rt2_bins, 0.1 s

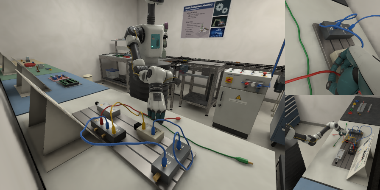R 627 -333 43, 0 0 -100, 88 -47 0, 0, tips 18 37 106, 19 52 108, 7 45 63, -10 43 56, -22 42 51. Base. Camera 1033 -638 385, -81 44 -38, 47 88 0

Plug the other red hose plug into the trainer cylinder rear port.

0 128 128 128 128 128 128 255 128 128 128 128 128 128 128 128 128 128 128 128 128 128 128 128 128 128
